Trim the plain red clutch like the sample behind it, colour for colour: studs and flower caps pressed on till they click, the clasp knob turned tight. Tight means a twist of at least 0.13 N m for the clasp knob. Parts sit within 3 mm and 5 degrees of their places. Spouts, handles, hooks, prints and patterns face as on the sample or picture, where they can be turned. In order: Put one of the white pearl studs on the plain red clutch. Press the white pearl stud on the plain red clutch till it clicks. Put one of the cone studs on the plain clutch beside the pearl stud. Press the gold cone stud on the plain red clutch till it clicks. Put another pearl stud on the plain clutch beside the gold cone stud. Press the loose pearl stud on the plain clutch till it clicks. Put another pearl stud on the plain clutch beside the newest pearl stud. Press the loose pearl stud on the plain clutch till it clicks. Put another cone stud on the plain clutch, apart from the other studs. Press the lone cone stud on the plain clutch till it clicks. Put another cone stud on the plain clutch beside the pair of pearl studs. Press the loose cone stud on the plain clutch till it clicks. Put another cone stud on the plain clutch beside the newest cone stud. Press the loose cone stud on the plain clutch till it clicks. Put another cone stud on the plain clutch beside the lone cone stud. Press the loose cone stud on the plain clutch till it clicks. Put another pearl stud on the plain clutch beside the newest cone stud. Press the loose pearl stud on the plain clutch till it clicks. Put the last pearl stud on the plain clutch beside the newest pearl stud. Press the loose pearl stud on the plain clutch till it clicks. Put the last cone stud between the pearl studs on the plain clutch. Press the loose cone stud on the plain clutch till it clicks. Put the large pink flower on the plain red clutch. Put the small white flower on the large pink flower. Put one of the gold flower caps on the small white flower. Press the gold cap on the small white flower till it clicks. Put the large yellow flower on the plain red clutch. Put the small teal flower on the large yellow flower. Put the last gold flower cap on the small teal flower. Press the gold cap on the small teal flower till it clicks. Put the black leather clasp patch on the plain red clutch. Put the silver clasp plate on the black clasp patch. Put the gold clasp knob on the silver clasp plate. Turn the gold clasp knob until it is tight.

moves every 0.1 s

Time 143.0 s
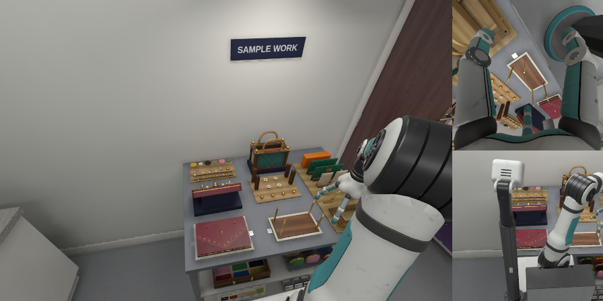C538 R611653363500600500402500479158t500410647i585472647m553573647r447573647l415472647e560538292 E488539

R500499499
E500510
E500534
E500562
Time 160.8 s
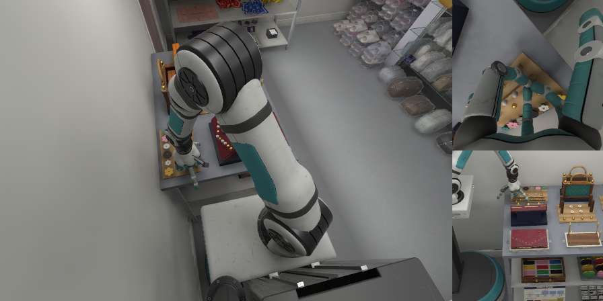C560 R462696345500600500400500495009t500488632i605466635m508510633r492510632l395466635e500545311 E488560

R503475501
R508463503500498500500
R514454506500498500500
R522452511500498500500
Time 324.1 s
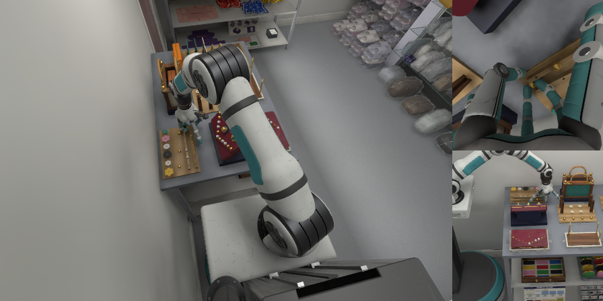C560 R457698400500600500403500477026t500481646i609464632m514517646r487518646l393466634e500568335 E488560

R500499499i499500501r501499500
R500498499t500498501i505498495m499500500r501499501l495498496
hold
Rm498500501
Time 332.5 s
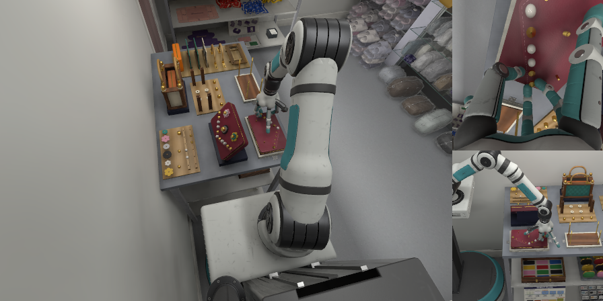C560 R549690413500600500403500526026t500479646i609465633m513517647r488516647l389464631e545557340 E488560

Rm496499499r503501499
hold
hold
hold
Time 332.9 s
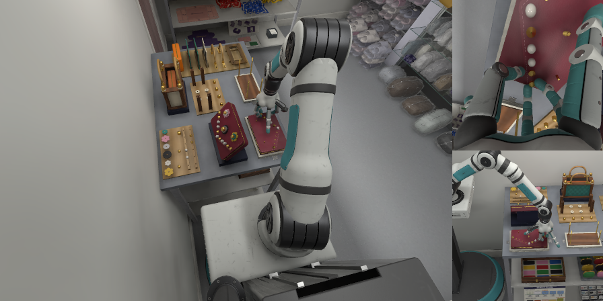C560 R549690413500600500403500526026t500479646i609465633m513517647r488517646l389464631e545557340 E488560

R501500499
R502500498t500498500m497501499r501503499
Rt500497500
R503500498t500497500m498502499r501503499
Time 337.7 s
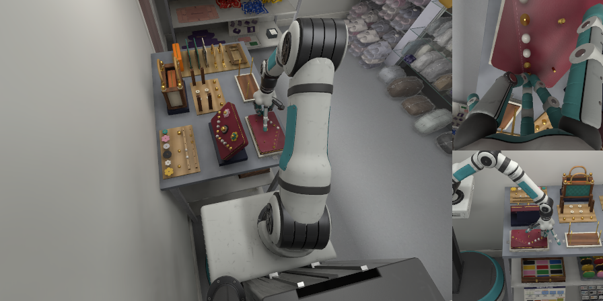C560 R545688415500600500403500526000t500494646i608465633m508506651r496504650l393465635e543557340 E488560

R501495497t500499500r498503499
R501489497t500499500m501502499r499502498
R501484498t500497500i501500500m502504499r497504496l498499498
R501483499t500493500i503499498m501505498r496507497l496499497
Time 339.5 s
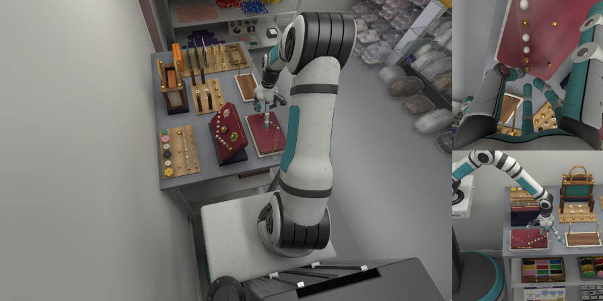C560 R545681414500600500403500526021t500481646i612464630m511515647r489515646l388464629e543552336 E488560

Rt500480507m512517506r488517506
Rt500457506m527537506r473538506
Rt500443500m536549499r464549500
Rt500449494m531542494r469542494
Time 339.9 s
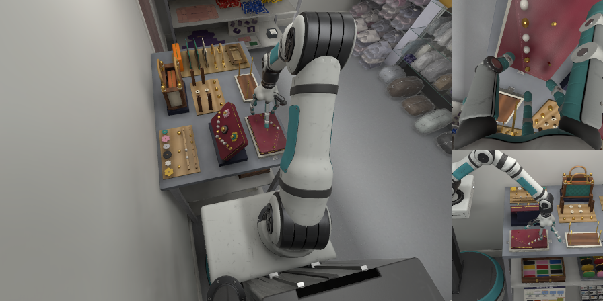C560 R545681414500600500403500526102t500440653i612464630m534547654r466547654l388464629e543552336 E488560

Rt500469493
hold
hold
hold
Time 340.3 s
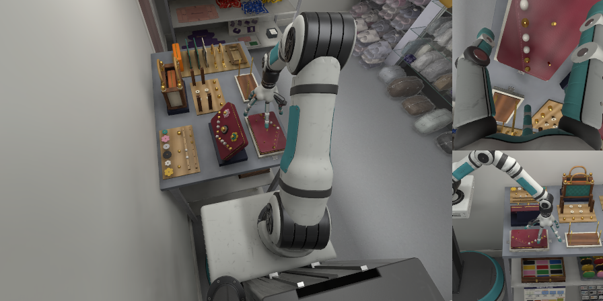C560 R545681414500600500403500526158t500410647i612464630m553572647r448572647l388464629e543552336 E488560

hold
hold
R500495499t500507500i501500499m498498500r502497500
R500490499t500510500m496495500r504494500
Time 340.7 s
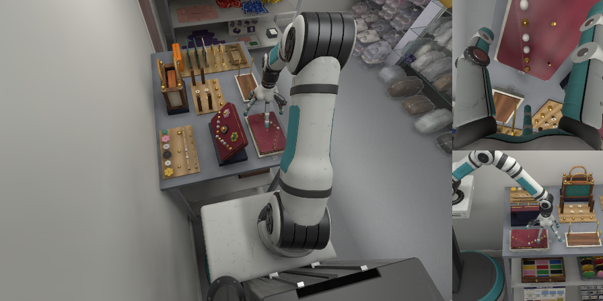C560 R545681414500600500403500526158t500411646i612464630m553572647r448571647l388464629e543552336 E488560

R499483498t500512500m494493500r506492500
R497478498t500510500m494492500r506492500
R495476497t500508500m494492500r506492500
R493476496500499500500t500505500m494491500r506492500
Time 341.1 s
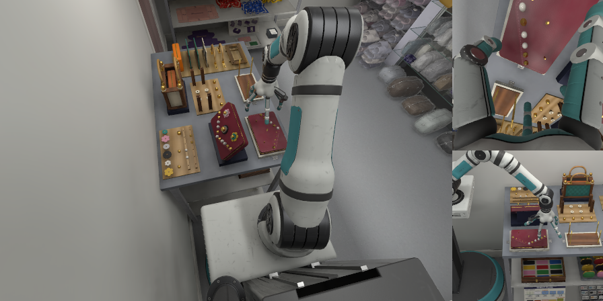C560 R544672413500600500403500526136t500425647i611464631m545562647r455561647l388464629e543548332 E488560

R491476496t500504500m494492500r507491500
R489477495500499500500t500505500m494492500r507491500
R486479495t500506500m494492500r507491500
R485480494t500507500m494491500r506491500
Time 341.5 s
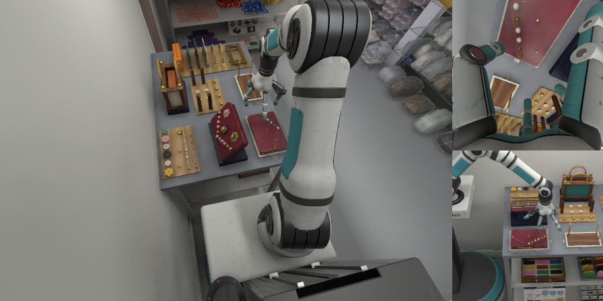C560 R539663412500600500403500524114t500432647i611464631m538552647r464551647l388464629e541544327 E488560

R483482493500499500500t500508500m494491500r507491500
R481485492t500508500m494491500r507490500
R480486492t500508500m493491500r507490500
R479488492t500508500m493491499r507490496
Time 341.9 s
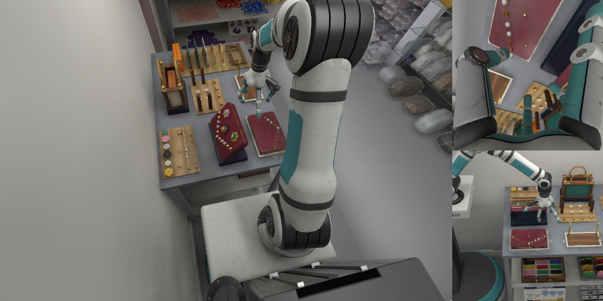C560 R531656409500600500403500524090t500441647i611464631m531542647r471540647l388464629e538540322 E488560

R479489492500499500500t500508500m493490495r507490492
R478491492t500509500m493490491r507491489
R477493492t500510499m493491489r506492490
R477495492500499501500t500511495m494492490r506492493
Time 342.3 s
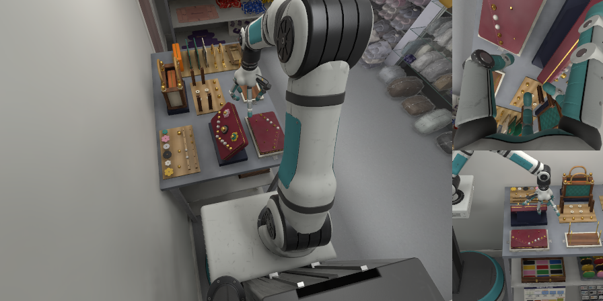C560 R521653406501600500403501523062t500452647i611464631m521529639r480527636l388464629e534538319 E488560

R477496491t500511491m494492494r506492497
R477497492t500511489m494492497r505492499
R477499492t500510491m494492499r503495499
R477500492t500510495m497496500r503495500
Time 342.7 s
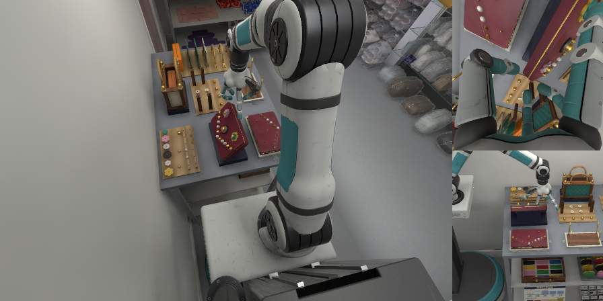C560 R511652403500600500402500522038t500467635i611464631m514520633r486519633l388464629e531538317 E488560

R477501491500499500500t500508498m497496500r503496500
R477502491t500507499m497496500
R477503491t500505500
R478504492500499501500t500505500
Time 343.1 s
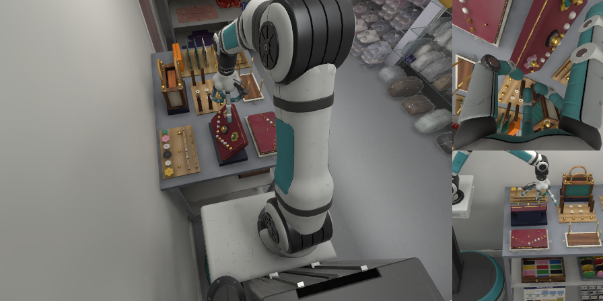C560 R501653399501600500402501521025t500476633i611464631m511515633r489515633l388464629e528538316 E488560

R478505492t500505500
R478506492t500502499m499498499r501498499
R478507492t500506496i500500499m496495496r504495496l503501503
R478508492500499500500t500501500i502499498m500499500r501500500l499500500
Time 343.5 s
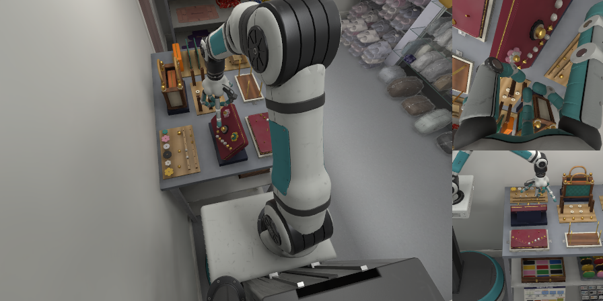C560 R491656396500600500402500520018t500481632i610464632m509513632r490513632l388464630e524539316 E488560

R479509493t500504498i501500499m498498498r502498498l502501502
R480509493t500499502i503499497m502503502r498502502l499500499
R480510492i504499496l499499498
R480512492500499501500i504499496
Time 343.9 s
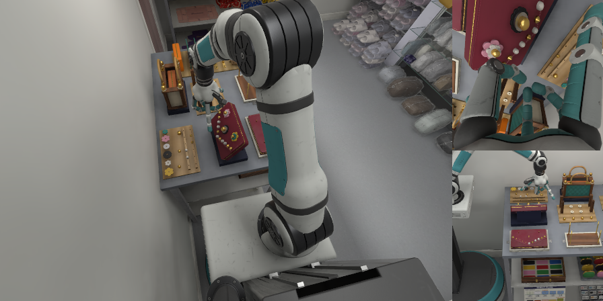C560 R481660393500600500402500520017t500483632i609465632m509513632r490513632l391465632e519541317 E488560

R481513493l498499498
R482513493500499500500
R482514493
R482514494l496499496
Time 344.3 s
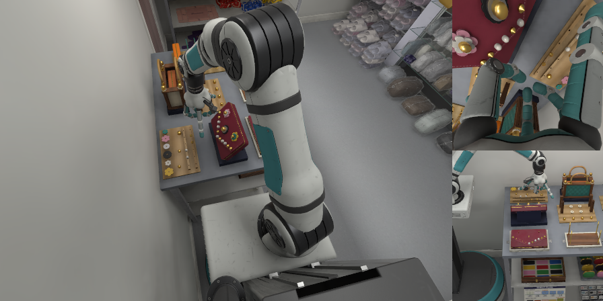C560 R473667390501600500402501518019t500482633i610465632m510514632r490514633l391464633e514543319 E488560

R483516493
R485517494500499501500
R486519494l497499498
R487519495
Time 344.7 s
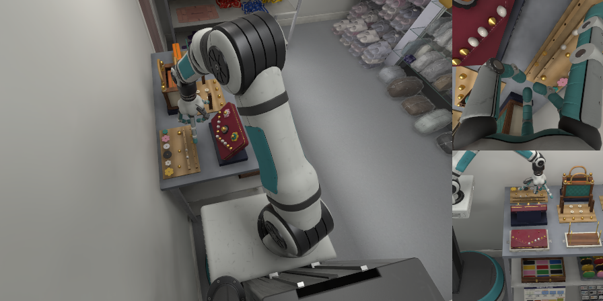C560 R466674388500600500401500517019t500482633i610465632m510514633r490514633l390464632e509547322 E488560

R488520495500499500500l497499497
R490521495
R492522496
R494522497
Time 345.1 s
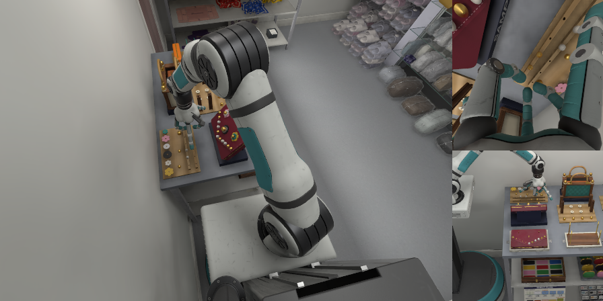C560 R461684386501600500401501516019t500482633i610465632m510514633r490514633l387463629e505553325 E488560

R496520497
R498517498
R500510499
hold
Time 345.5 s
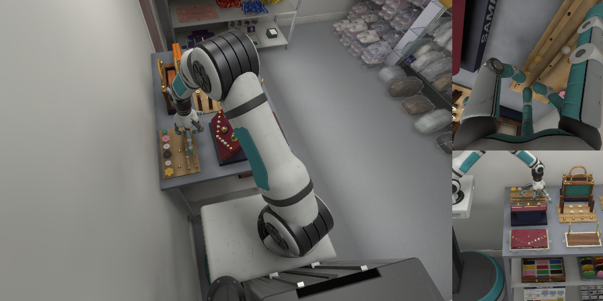C560 R459691386500600500401500516019t500482633i610465632m510514633r490514633l387463629e502557327 E488560

R501499499
hold
hold
R501499499500499500500
R501500499
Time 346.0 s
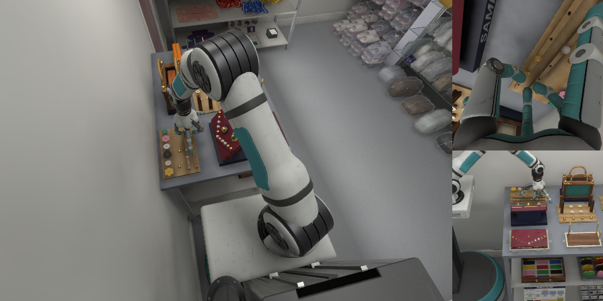C560 R459691386500600500401500516019t500482633i610465632m510514633r490514633l387463629e502557327 E488560

R501503500
R501504500
hold
R501500499
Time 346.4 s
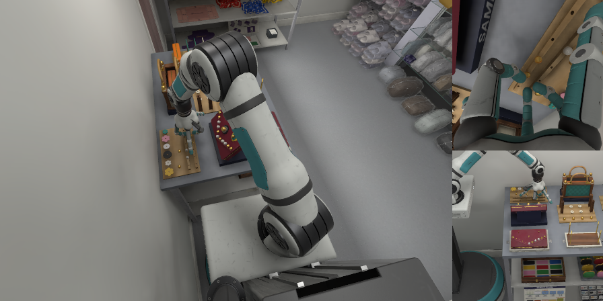C560 R459693386500600500401500516019t500482633i610465632m510514633r490514633l387463629e501558328 E488560

hold
hold
hold
hold
hold
R502498500
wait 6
R501504499
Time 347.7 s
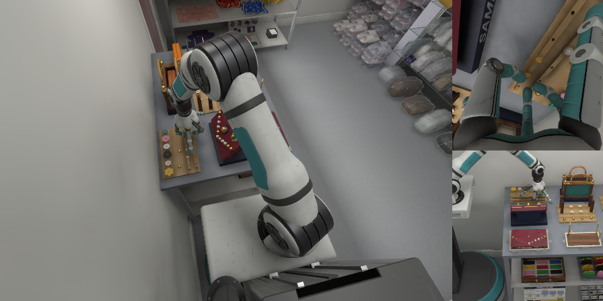C560 R459693386500600500401500516019t500482633i610465632m510514633r490514633l387463629e502558328 E488560

R501509499
R501511499
R501510499
R501507500
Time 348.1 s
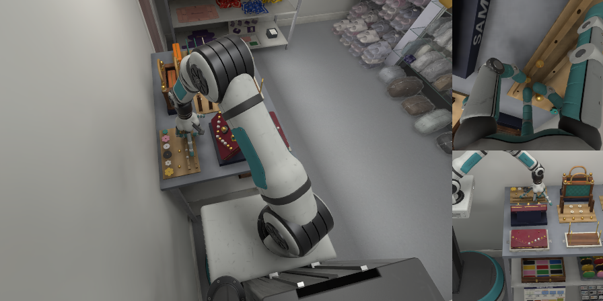C560 R459697386500600500401501516019t500482633i610465632m510514633r490514633l387463629e500560329 E488560

R500504500
hold
hold
Rt500502500i503499497m499499500r501499500
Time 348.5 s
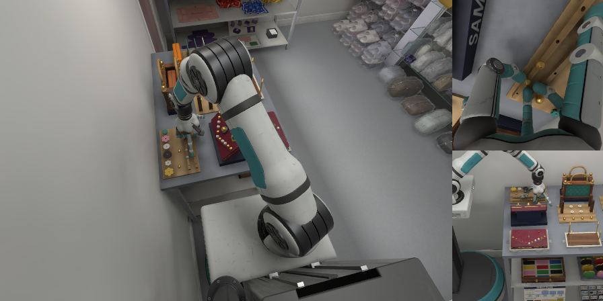C560 R459699386500600500401500516019t500482633i610465632m510514633r490514633l387463629e500561330 E488560

Rt500505500m497496500r503496500
Rt500505500
Rt500505500m497496500r503496500
Rt500505500m497496500r503496500
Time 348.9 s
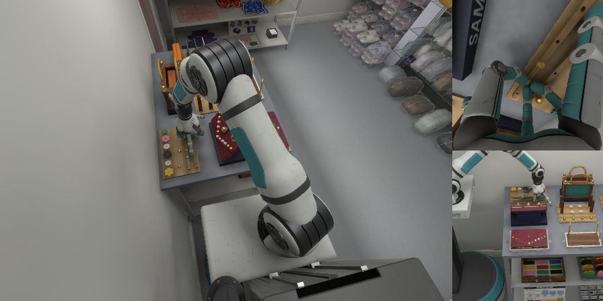C560 R459699386500600500401500516009t500488633i610464632m507510633r493510633l387463629e500561330 E488560

Rt500505500m497496500r503496500
Rt500500499m497496499r501500499
R501500499t500502498m499499498r502498498
Rt500504497i501499499m498497497r503497497l503501503
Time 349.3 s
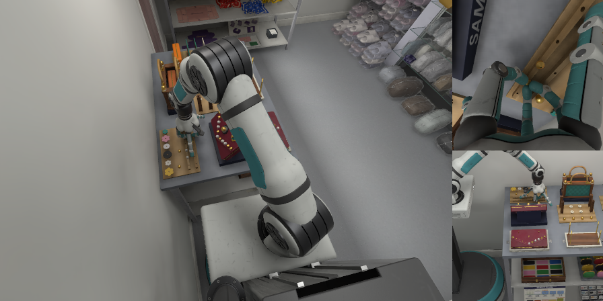C560 R459699386500600500401500516007t500488633i610464632m507509633r493509633l387463629e500561330 E488560

Ri499500501m498498498l505502505
Rt500504498i498501502l506502505
Ri497501502l504501503
Rt500504497i497501502l502501502
Ri498501502l504501503
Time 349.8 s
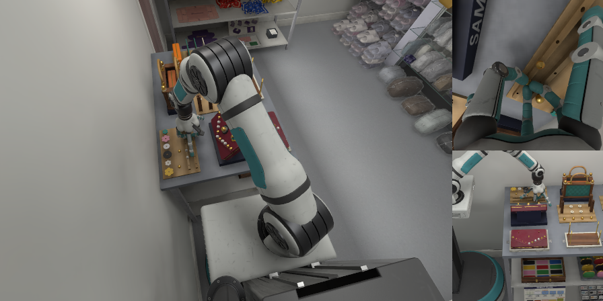C560 R459699386500600500401500516007t500489634i607465634m507509633r493509634l393465634e500561330 E488560

Ri495502504
Rl502501502
R501498499i498500502l502501502
R501495499i498500501l502501501
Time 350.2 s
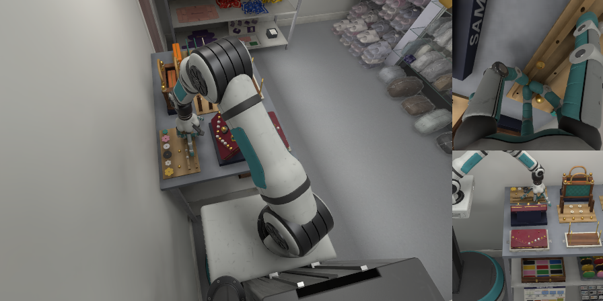C560 R459698386500600500401500516007t500489634i603467638m507509634r493509634l396466637e500561330 E488560

R501493499l499500499
R501490499
R502482500i498501501
R504472501501501500500
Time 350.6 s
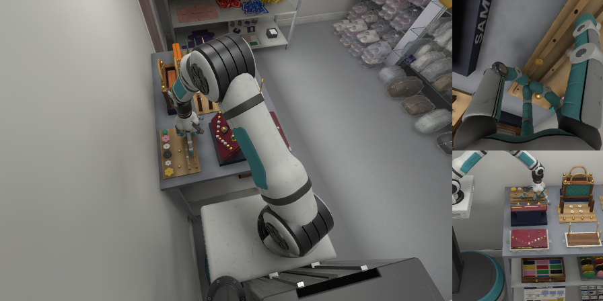C560 R459694386500600500401500515007t500489634i601467639m507509634r493509634l399467639e501558328 E488560

R509461501
R515452502500501500500
R523449505
R530452506499501500500
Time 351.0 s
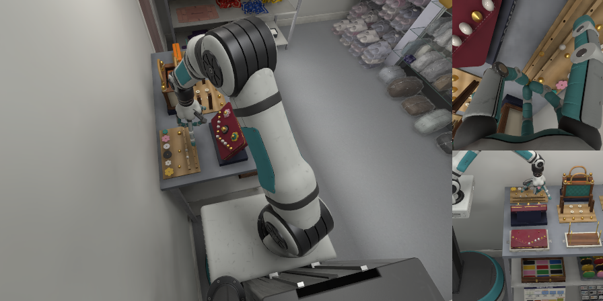C560 R465676387500600501401500517007t500489634i600468639m507509634r493509634l399467639e509548322 E488560

R537457506499502500500
R542463505500502500500
R547469503
R550474501500501500500
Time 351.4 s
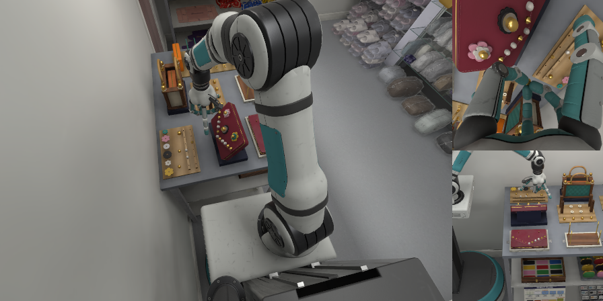C560 R482660390500600500402500519007t500489634i600468639m507509634r493509634l399467639e520539315 E488560

R553481499
R555487496500502499500r503496497
R556494492
R556500489
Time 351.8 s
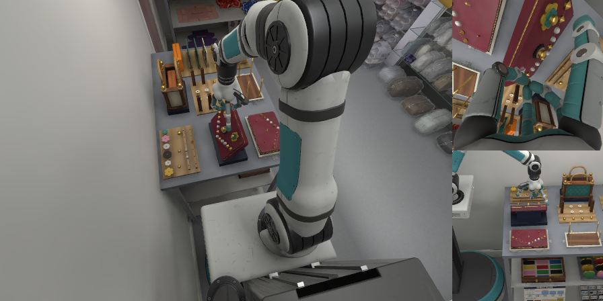C560 R504654389500600500402500521007t500489634i600468639m507509634r493509634l399467639e530533308 E488560

R555507487500501500500
R553511485500502500500
R552516483
R551519483500501499500
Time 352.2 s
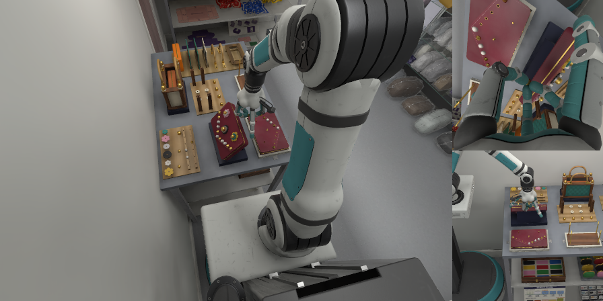C560 R527659383499600500403499523007t500489634i600468639m507509634r493509634l399467639e537531305 E488560

R549523483500501499500
R546527482500502499500
R544531483
R541533485
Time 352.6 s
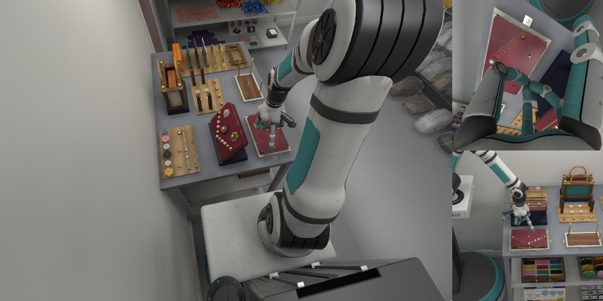C560 R547670376500600500403499525007t500489634i600468639m507509634r493509634l399467639e543532308 E488560

R533533488500501499500
R524530491
R514522495
R506514498
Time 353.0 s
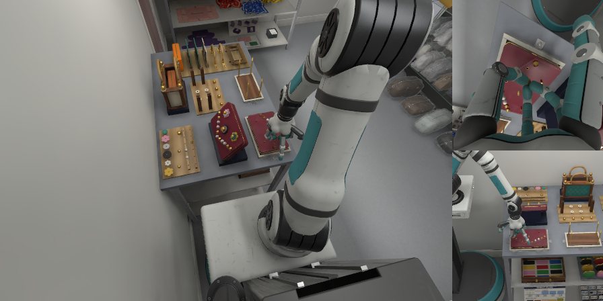C560 R557683372500600500403500526007t500489634i600468639m507509634r493509634l399467639e548536315 E488560

R501507499
R500503499
Rt500503498m498497497r503496496
hold
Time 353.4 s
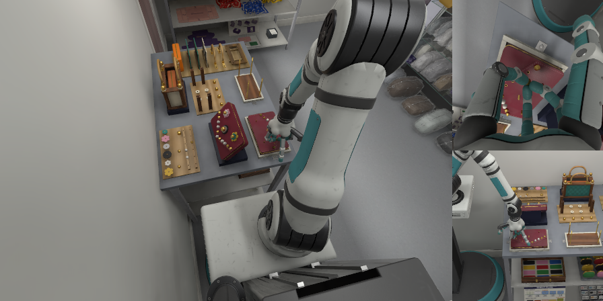C560 R558685372500600500403500526007t500489634i600468639m507509634r493509634l399467639e549537317 E488560

hold
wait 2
R500499499
hold
hold
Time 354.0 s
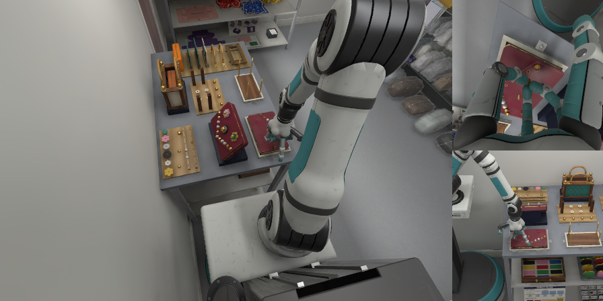C560 R558685372500600500403500526007t500488634i600468639m507508633r493509633l399467639e549537317 E488560

hold
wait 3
R500505498
R500510497
R500511498
